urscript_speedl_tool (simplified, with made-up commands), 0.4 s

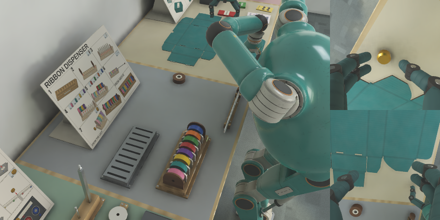R 263 760 1437, 4 98 17, 97 0 -22, 87, tips 0 -53 146, 12 52 147, -12 51 147. L 373 930 1296, 0 98 18, -98 4 -20, 45, tips 0 32 146, 12 -30 147, -12 -31 146. Base. Camera 1750, 0 68 73, 100 1 0

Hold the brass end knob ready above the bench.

right: speedl(in_tool([0.000, 0.000, 0.000, 0.00, 0.00, 0.00]), a=5)
right: rq_move(79)
right: set_thumb([0.000, 0.000, 0.000])
right: set_index([0.000, 0.000, 0.000])
right: set_middle([0.000, 0.000, 0.000])
left: speedl(in_tool([0.000, -0.003, 0.051, -0.01, 0.00, 0.00]), a=5)
left: rq_move(229)
left: set_thumb([0.000, -0.022, -0.006])
left: set_index([0.000, 0.017, -0.003])
left: set_middle([0.000, 0.019, -0.003])
set_base([0.000, 0.000, 0.000])
